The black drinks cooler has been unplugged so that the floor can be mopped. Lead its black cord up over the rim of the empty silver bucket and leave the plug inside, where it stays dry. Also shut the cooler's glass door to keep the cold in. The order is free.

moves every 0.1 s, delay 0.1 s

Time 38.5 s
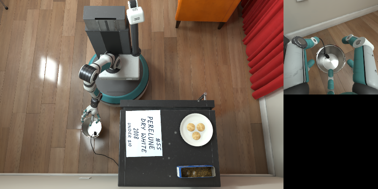C575 R388989322466564431471562573106t500439647i558481647m536550646r464549646l442481646e415848375

done
